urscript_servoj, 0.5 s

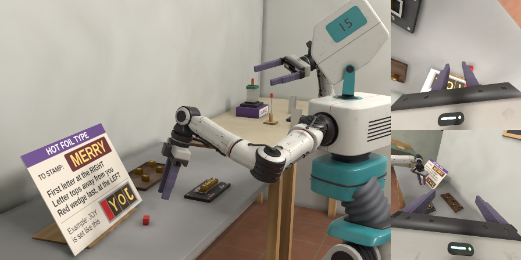R joints 78 18 -30 123 -109 76 11, 396 73 399, 39 90 -22, 91 -33 26, 128. L joints 110 110 -91 103 -104 97 -124, 295 650 80, 19 22 -96, -90 43 -8, 39. Torso joints 275. Base. Camera -892 1556 644, 73 -64 -23, -66 -76 1
servoj([1.3528, 0.3079, -0.5169, 2.1466, -1.8988, 1.3319, 0.1873]) # right
rq_move(0) # right
servoj([1.9165, 1.9203, -1.5809, 1.8055, -1.8115, 1.6850, -2.1709]) # left
rq_move(177) # left
set_torso([0.275])
set_base([0.000, 0.000, 0.0000])

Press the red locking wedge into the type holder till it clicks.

servoj([1.3537, 0.3077, -0.5167, 2.1457, -1.8986, 1.3321, 0.1873]) # right
servoj([1.9016, 1.8810, -1.6086, 1.4712, -1.7969, 1.6057, -2.7539]) # left
set_base([0.000, 0.000, 0.0003])
